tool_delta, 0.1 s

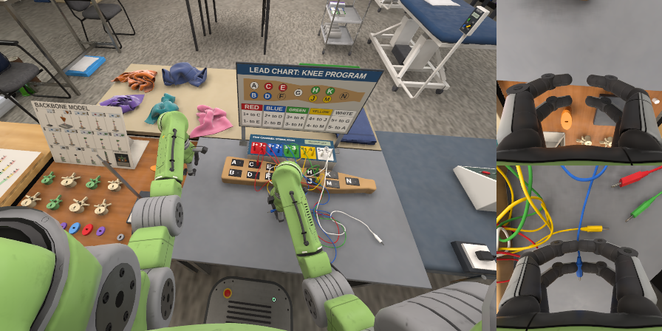R 123 742 307, 4 100 1, 28 0 -96, 0, tips 18 -6 130, 18 5 130, -18 10 129, -18 -10 129. L -241 698 476, 1 100 0, -5 0 -100, 19, tips 18 17 130, 18 -18 131, -18 -18 131, -18 18 131. Base. Camera 1543, 0 82 57, 100 0 0

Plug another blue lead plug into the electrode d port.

R492498498500500500500t500518486i500473478m500475481r500525482 Lt500500500i500500500m500500500r500500500 B500500500
